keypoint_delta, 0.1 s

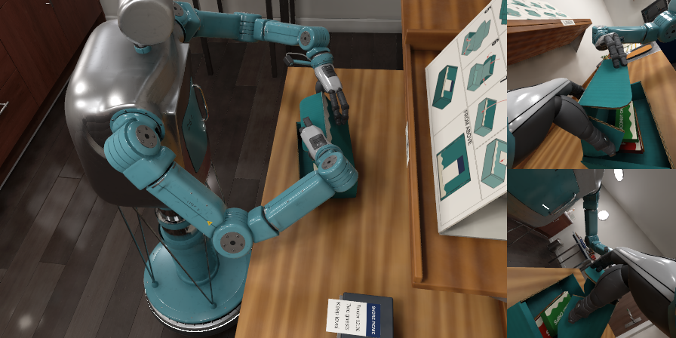R 65 950 880, 5 83 55, -35 -50 79, 94, tips 15 -7 124, 21 100 126, 4 103 125. L 121 971 1018, -3 92 -40, -46 34 82, 96, tips 16 10 124, 21 -103 125, 5 -103 125. Base. Camera 1977, -7 76 65, 100 10 0

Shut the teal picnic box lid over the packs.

R483524500514494502500509492t500501500i500499500m501498500 L489518502507502497507498499t501499501i500500500m500500500 B500500500
